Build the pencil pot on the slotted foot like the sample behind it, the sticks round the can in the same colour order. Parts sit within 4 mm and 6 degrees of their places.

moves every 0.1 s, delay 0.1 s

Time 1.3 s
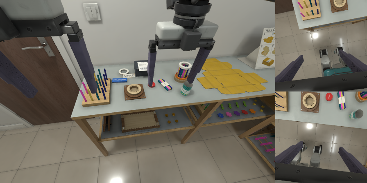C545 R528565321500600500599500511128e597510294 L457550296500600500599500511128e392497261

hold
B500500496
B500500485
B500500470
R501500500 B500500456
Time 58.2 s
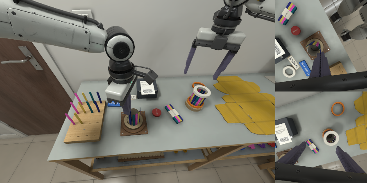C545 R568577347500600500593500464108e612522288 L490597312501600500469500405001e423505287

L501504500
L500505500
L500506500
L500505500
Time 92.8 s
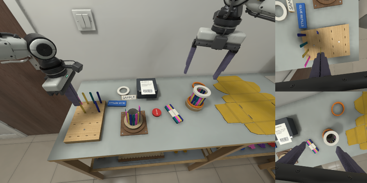C545 R568576347500600500593500464108e612522288 L430604329500600500508500400001e386518271

L500492500
L500478500
L500462500500502500500
L500448500500507500500e502482492
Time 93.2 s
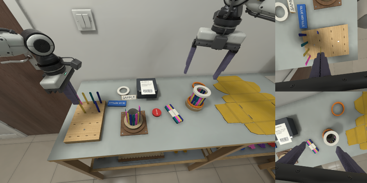C545 R568576347500600500593500464108e612522288 L430600329500600500508500400001e386516270

L502442500500512500500e505479493
L505441500500514500500e509479496
L519453501499515500500e516482504
L541474502499516500500e526486516
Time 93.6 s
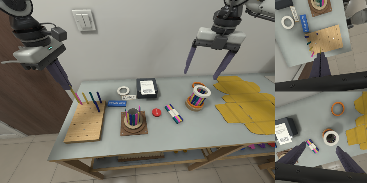C545 R568576347500600500593500464108e612522288 L431575329500600501492501400001e388508267

L556490504500515500500e532490523
L560497504500514500500e536493524
L561500504500514500500e539496524
L561500504500514499500e541498523
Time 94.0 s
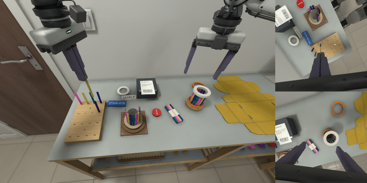C545 R568576347500600500593500464108e612522288 L453568330500600500469500405001e402502275

L561500504500514499500e543499520
L560500504500514499500e546501518
L560500503500514499500e548503515
L560501503501514500500e551505512
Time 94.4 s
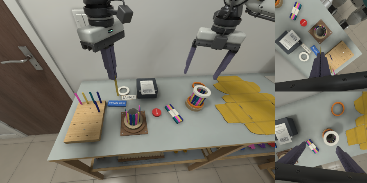C545 R568576347500600500593500464108e612522288 L477568332500600499451499413001e422502285

L549513500501512500500e539510510
L527534495500508499500e515515509
L508548492e495517508
L496550491501501499500e486516507
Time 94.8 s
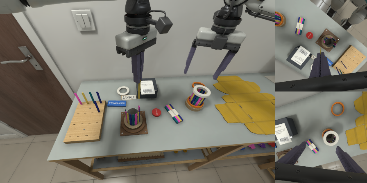C545 R568576347500600500593500464108e612522288 L501575331500600499435499424001e438507290

L493542492e487513505
L495531495e492511504
L498519497e497507503
L499508499
